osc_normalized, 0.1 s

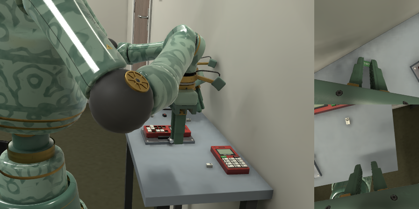R 358 -208 879, 1 -1 -100, 1 -100 1, 20. L 526 148 829, 30 -25 -92, -67 -74 -2, 14. Base. Camera 160 -924 1196, 19 93 -31, 98 -18 6

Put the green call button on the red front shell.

[0.000, 0.000, 0.000, 0.000, 0.000, 0.000, 0.64, -0.060, -0.054, 0.022, 0.101, 0.018, -0.265, 0.85, 0.000, 0.000, 0.000]
